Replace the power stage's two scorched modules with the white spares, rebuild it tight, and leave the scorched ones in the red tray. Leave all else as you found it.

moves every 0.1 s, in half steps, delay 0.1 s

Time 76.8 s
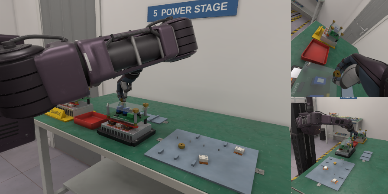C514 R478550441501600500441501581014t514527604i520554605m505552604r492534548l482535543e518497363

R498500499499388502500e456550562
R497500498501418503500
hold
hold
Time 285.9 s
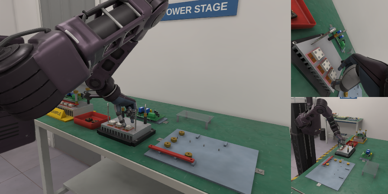C514 R486565410530594481553500585021t512516604i512562605m506537562r491534555l482533550e500474370

R498430499
R497438498
R498446499
R497462501
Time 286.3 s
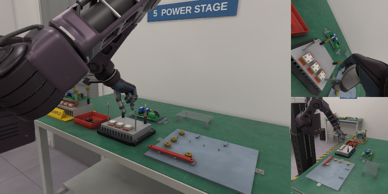C514 R486552410530594482553500585021t512516604i512562605m506537562r491534555l482532550e499465362

hold
hold
hold
hold
hold
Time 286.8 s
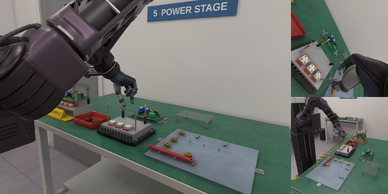C514 R486546410530594481553500585021t512516604i512562605m506537562r491534555l482532550e499463359

Ri500501500m500500501
Rt500494501i501508501m499500508r500499504
Rt500484501i503517501m498511528r500501522l501498511
Rt500477500i504522499m498535540r498523542l499508531
Rt501480498i504517498m499546532r497552540l495535539
Ri503510498m500539514r497549522l493552523
